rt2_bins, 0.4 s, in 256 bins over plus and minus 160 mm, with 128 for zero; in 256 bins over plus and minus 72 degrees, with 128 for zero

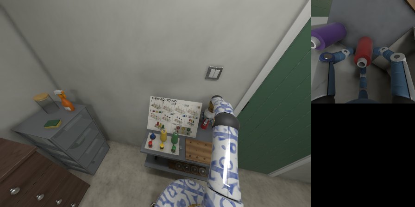R 714 -66 90, 12 -3 -99, -17 98 -5, 56, tips 0 -36 147, 31 19 147, -31 18 146. Base. Camera 21 177 786, 73 23 -65, 30 -95 0

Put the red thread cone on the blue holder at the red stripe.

0 128 128 128 128 128 128 174 128 133 127 124 125 127 131 126 128 128 128 128
